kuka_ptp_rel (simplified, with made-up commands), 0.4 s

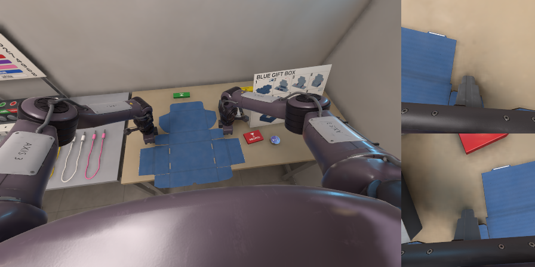R joints 63 21 -99 51 -63 -13 38, 536 -211 18, 0 -11 -99, -99 14 -2, 0. L joints 75 17 -126 56 -51 4 54, 535 210 18, 0 10 -100, 99 14 1, 0. Torso joints 929. Base. Camera 125 -8 773, 49 -6 -87, -13 -99 0

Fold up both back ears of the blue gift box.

R: PTP_REL {A1 0.88, A2 -2.73, A3 -1.45, A4 -1.38, A5 -0.66, A6 1.07, A7 -5.19}
L: PTP_REL {A1 -0.20, A2 -2.03, A3 0.78, A4 -1.14, A5 -1.42, A6 0.02, A7 -6.22}
L: GRIP(0.5)
